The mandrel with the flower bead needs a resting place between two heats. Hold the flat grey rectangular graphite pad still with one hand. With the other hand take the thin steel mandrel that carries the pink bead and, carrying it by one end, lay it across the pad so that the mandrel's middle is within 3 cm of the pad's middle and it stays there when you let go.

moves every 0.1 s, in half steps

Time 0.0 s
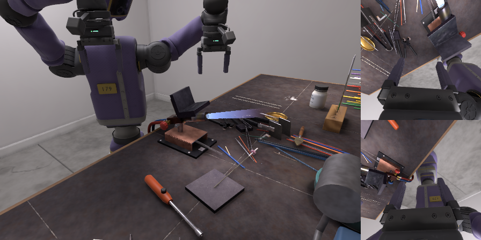C525 R455531383500600500401500489068e402494401 L525541416500600500401500490068e529505471

R497500503 L497498503
hold
L500500503498494501500
R497498503 L504502502495488504500
L507502499491480508500e511520504
L509504498489472512500e514530504
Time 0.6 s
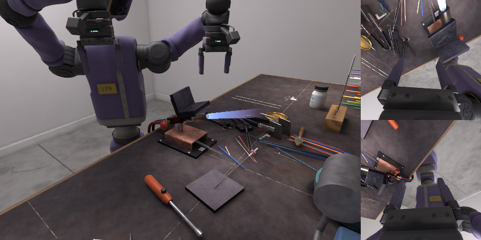C525 R454531383500600500401500489068e402494401 L526541415498600498401497483068e530507472

L510506497489464515500e514532507
L510508494490460519500e515536506
L512510490488456523500e518544500
L511512485488452526500e519550497
L506514479490450529500e518548490
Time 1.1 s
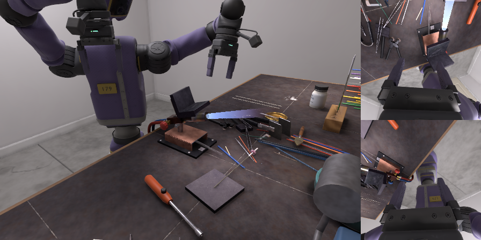C525 R455531383500600500401500489068e402494401 L530544412481596481420474447068e534517474

L502514472494450531500e520554480
L500512466497450534500e519552473
L497508459500452534500e517546467
L491504452501454533500e515536462
L489498449506456532500e514528457
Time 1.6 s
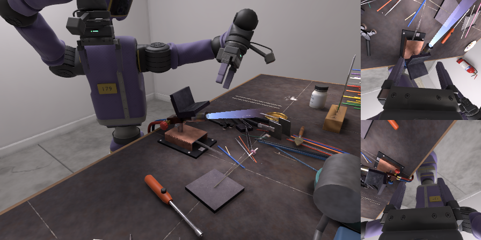C525 R455531383500600500401500489068e402494401 L530548401464587466464454419068e538530468

L486490449509456529500e511518451
L483484449511458525500e509508451
L484480450512460521500
L487474453511460517500
L488468458512460514500e501488455
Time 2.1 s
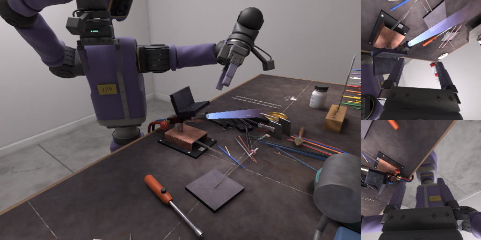C525 R454531383500600500401500489068e402494401 L527543387459582460509460409068e540532455

L490464464510460512500e497484459
Re506500498 L496464470509462508500e497468474
L501464476507464505500e492460481
L506456479507460505500e493460485
L510452484505458503500e491456486
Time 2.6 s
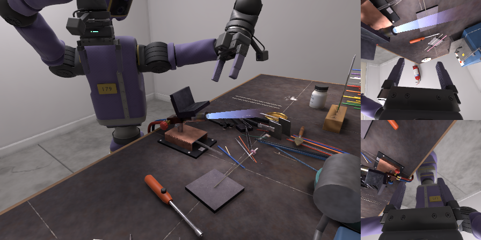C525 R455531383500600500401500489068e402494401 L527535379467583455542470414068e539525448

L506464492501468502500e493468495
L505476496501478502500
L503482497501484502500
L502488499500490500500
L498492501
